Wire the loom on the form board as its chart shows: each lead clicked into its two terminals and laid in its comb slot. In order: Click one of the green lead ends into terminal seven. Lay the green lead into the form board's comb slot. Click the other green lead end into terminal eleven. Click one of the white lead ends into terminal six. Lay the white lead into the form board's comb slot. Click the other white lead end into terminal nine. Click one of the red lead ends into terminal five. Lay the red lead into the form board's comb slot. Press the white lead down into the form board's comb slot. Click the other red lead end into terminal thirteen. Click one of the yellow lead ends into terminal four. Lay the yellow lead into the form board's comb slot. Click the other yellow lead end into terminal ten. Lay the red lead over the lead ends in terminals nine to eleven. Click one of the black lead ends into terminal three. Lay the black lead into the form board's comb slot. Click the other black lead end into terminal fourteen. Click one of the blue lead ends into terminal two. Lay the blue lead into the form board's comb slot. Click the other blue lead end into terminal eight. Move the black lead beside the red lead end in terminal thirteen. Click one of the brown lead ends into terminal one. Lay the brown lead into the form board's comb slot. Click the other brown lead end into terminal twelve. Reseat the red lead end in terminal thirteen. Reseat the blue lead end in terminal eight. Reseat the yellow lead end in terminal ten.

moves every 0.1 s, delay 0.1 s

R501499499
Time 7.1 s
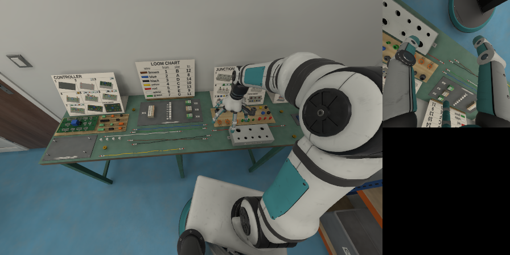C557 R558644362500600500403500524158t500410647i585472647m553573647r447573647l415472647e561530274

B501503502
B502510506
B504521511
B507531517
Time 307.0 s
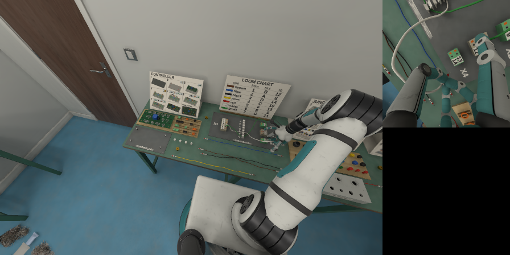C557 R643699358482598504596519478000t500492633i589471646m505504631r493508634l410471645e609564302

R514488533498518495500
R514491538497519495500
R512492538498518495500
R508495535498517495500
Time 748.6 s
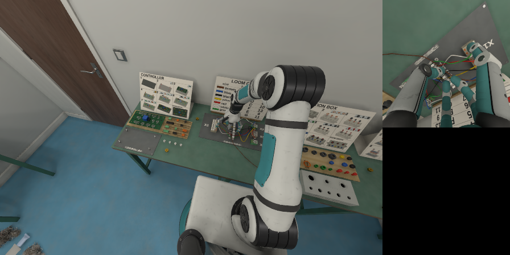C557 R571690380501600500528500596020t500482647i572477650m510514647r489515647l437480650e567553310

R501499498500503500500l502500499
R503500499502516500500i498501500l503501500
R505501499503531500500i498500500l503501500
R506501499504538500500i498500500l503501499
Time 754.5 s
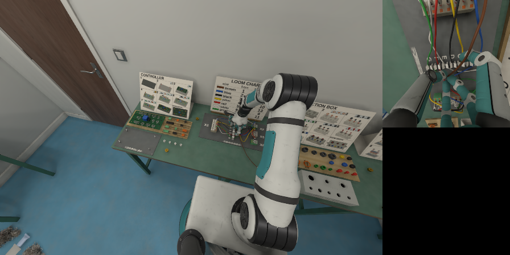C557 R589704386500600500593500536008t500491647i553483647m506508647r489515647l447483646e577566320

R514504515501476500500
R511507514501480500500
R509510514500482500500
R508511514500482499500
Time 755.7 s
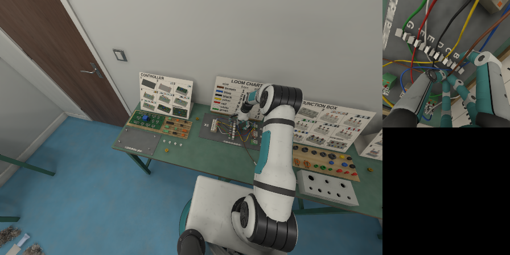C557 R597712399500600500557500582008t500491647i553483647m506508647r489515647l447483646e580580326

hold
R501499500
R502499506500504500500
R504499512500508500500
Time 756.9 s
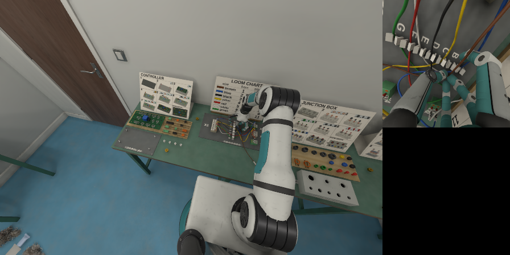C557 R597716400500600500565500576008t500491647i553483647m506508647r489515647l447483646e581583327

R500505499
R500506499
R501506498
R501505498
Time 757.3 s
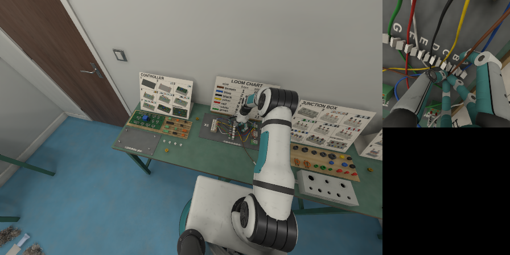C557 R597719399500600500565500576008t500491647i553483647m506508647r489515647l447483646e581585328

hold
R500501499
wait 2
R500501497
R500502496
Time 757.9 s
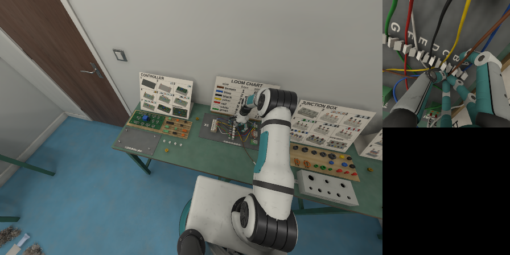C557 R597719400500600500565500576008t500492647i553483647m506507647r489515647l447483646e581585328

hold
hold
Rt500496500m502503500
hold
Rt500496500
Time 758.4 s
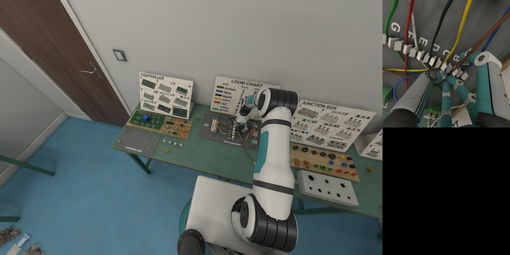C557 R597719399500600501565500576010t500490647i553483647m506508647r489515647l448483646e581585328

Rt500496500m502503500
Rt500496500
Rt500496500
Rt500496499m502503501
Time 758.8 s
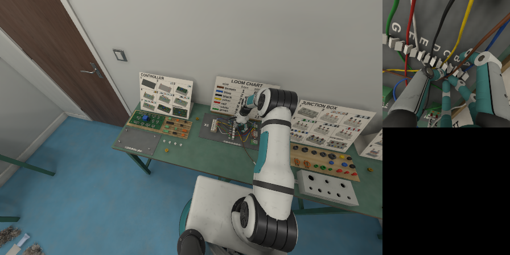C557 R597720399500600500565500576014t500485647i553483647m508510646r489515647l448484646e581585328

Rt500496499m502503501
Rt500496500
Rt500497501
Rt500501501
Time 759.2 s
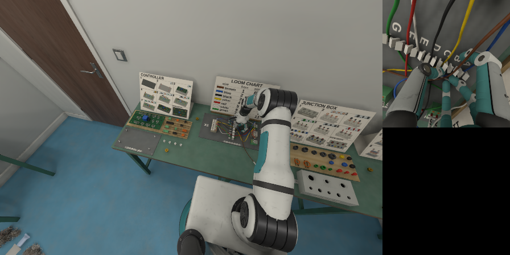C557 R597720399500600500565500576018t500482646i553483647m508511646r489515647l449484646e581585328

Rt500506499
R500500498500501501500t500506499
R501498498500508501500t500506499
R503496497501514500500t500499502
R503492497501514500500t500496502
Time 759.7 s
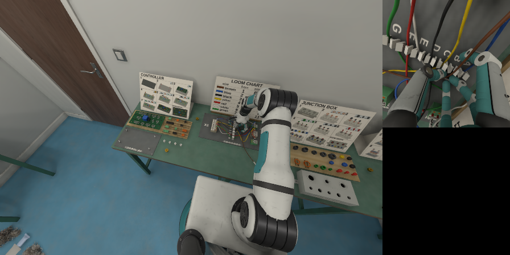C557 R597719399500600500570501571014t500489645i553483647m509512646r489515647l448484646e581584328

R502489497500509500500
R501487498500505500500
R501485499t500499500
R501482499
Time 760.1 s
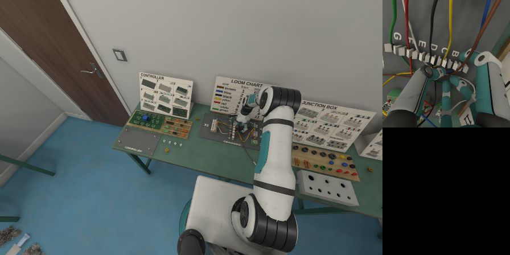C557 R598715398500600500579500562017t500485647i553483647m509513646r489515647l448483646e581580326

R501480499
R500475499
R498471499
R494470501
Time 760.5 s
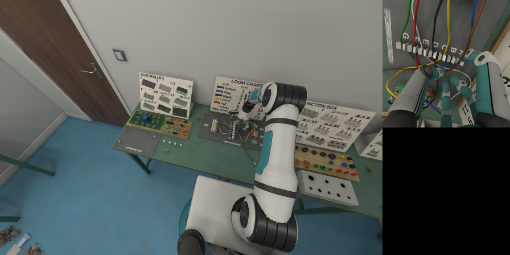C557 R598706398500600500578500562017t500484647i553483647m509513646r489515647l448483646e580574323

R489473503
R482478506500501500500
R479483507
R486490504
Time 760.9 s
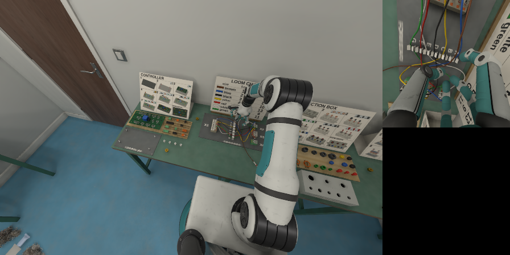C557 R592695400500600500579500561017t500484647i553483647m509513646r489515647l448483646e576569321

hold
hold
R501499499
Rt500505500i493502500m498497500r502497500l492497500
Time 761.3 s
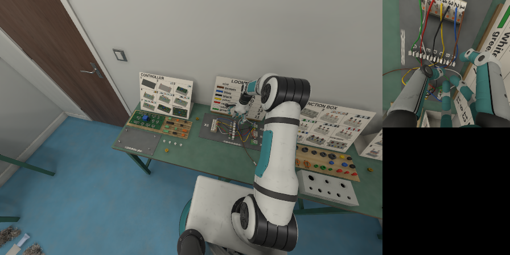C557 R590694401500600500579500561017t500484647i553483647m509513646r489515647l448483646e575568321

Ri497501501
Rt500505500i497501501r502497500l492497500
Rt500504500i497501501m498497500r502497500l492497500
Ri497501501m498497500r502497500l492497499
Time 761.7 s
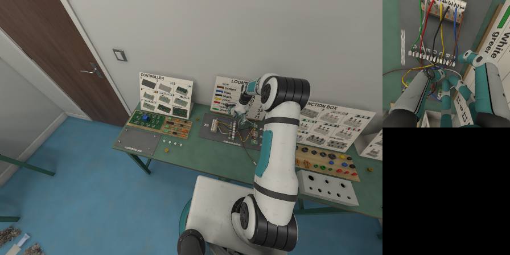C557 R590694401500600500579500561009t500490647i549484648m508510647r491512647l440480647e575568321

Ri497501501m498497500r502497500l492498499
Ri497501501m498497500r502497500l494498500
Ri496502501l496499500
Ri495502500m498499499r503497499l497499500
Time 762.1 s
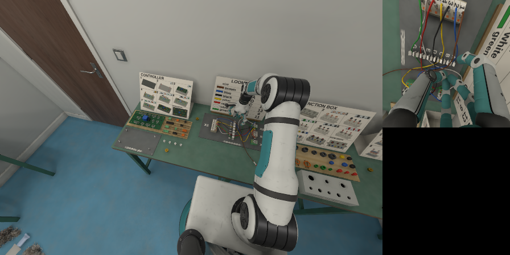C557 R590694401500600500579500561004t500492647i545485649m507507647r493509648l431478646e575568321

Ri495502500l497499500
Ri494502500
Ri495502500l497499500
Ri494502500
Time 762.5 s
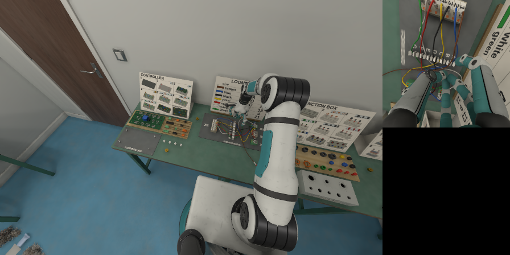C557 R590694401500600500579500561002t500492647i539487649m507506647r493508648l428477646e575568321

R501499499500498500500i494502499l497499500
R504500500500486500500i494502499
R508501501500472501500i494502499l498499500
R510502501500465501500i494502499l498499500
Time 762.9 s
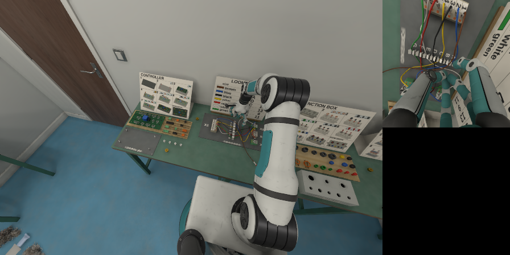C557 R591694402500600500569500572002t500492647i532490648m507506647r493508648l425476646e576569322

R509503501500464500500i494502499l498499500
R509502502500465500500i495502499l498499500
R509501502500467500500i495501499l497499500
R506501500500479500500
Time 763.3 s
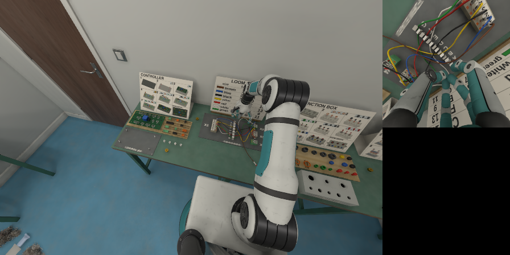C557 R594695403499600500524501597002t500492647i526492647m507506647r493508648l422474646e578572323

Rl497499500
R500499499501499500500l497499500
Rl497499500
Rl497499499
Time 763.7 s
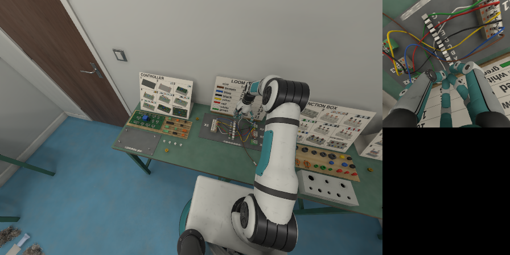C557 R595696403499600500511500599002t500492647i523492647m507506647r493508648l418473646e578572323

R499500499500501500500l497499499
R490503501500505500500l497499499
R481507503500508500500
R479510504500509500500l498500500
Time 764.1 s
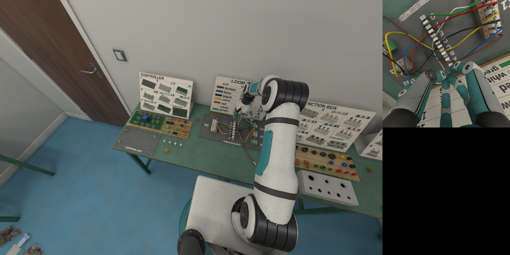C557 R592697404499600500516500599002t500492647i523492647m507506647r493508648l415472645e576573324

R483511503500508500500l498500500
R490512500l498499499
R496512499l497499499
R500512499
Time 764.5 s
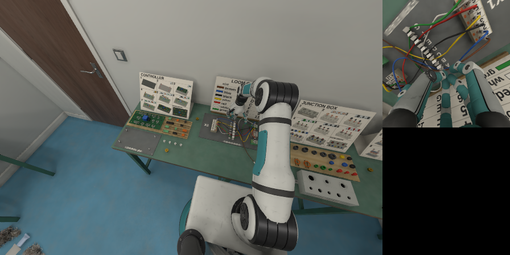C557 R586703405500600500525500597002t500492647i523492647m507506647r493508648l412471644e574576326

R501512498
R501510498l498499499
R500508498
R500508497
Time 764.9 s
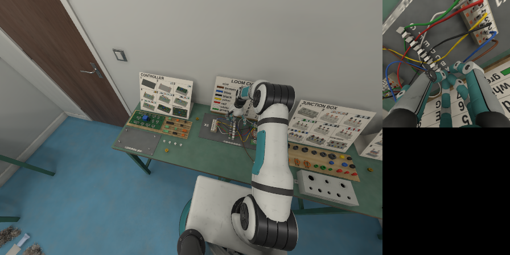C557 R586707405500600500524500597002t500492647i523492647m507506647r493508648l409470644e574579327

R500508497l499500500
R500508497
R500508498
R500508497
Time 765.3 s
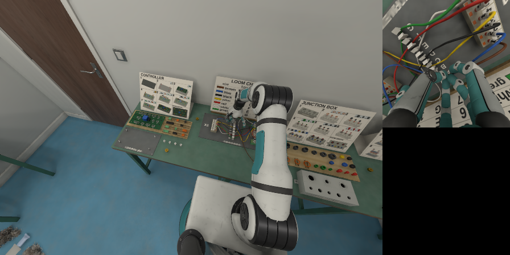C557 R585711404500600500524500597002t500492647i523492647m507506647r493508648l408470643e574582328

R501507497
hold
R501500499
hold
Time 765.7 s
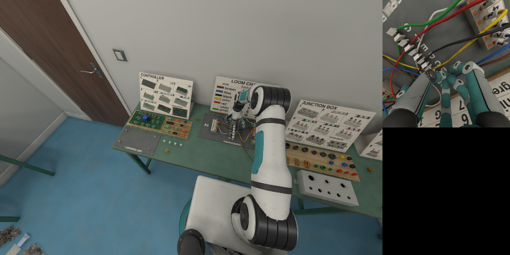C557 R585714404500600500524500597002t500492647i523492647m507506647r493508647l408470643e575583328

hold
hold
R500502498
R500505497
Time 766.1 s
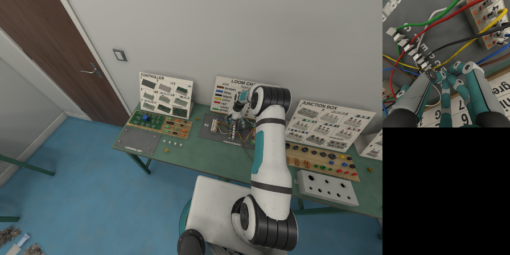C557 R585714404500600500524500597002t500492647i523492647m507506647r493508647l408470643e574583329

R500507497
R500506498
R501506498
R501506498
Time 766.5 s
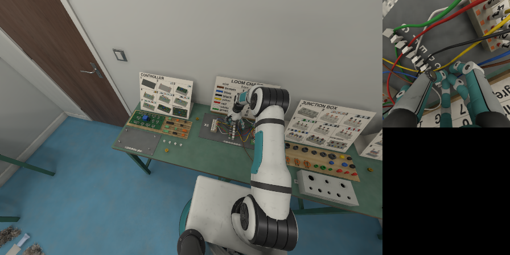C557 R585717403500600500524500597002t500492647i523492647m507506647r493508647l408470643e575585329

R501506498
R500505499
R500503499
Rm498501500
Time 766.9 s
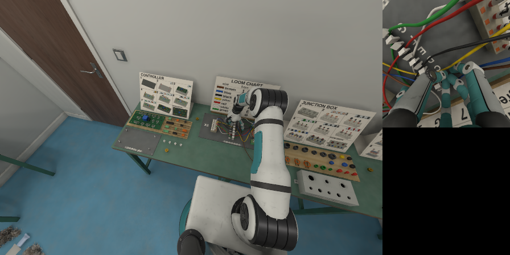C557 R585719403500600500524500597001t500492647i523492647m506505646r494507647l408470643e575586330

R501501498
hold
hold
hold
